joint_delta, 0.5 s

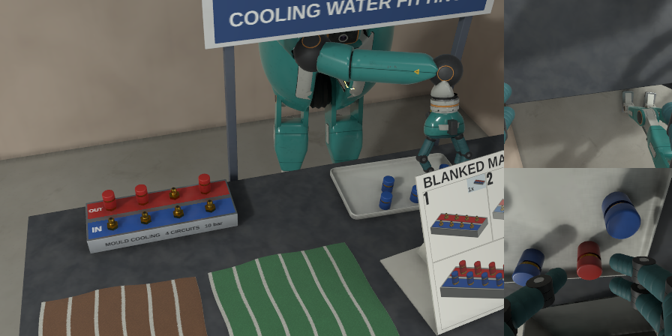R joints 88 -6 -57 51 44 -84 -28, 530 186 57, 38 5 -92, -12 99 1, 37, tips 0 -27 146, 12 27 147, -12 27 147. L joints 15 111 7 100 -69 91 -74, 373 485 266, 13 0 -99, 0 -100 0, 126, tips 0 75 145, 12 -74 147, -12 -74 147. Torso joints 481. Base. Camera 1458 -307 877, -77 4 -64, 6 100 -1

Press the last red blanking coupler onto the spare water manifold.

R493478494439492543478499t500500500i500500500m500500500 L500499500500499501500500
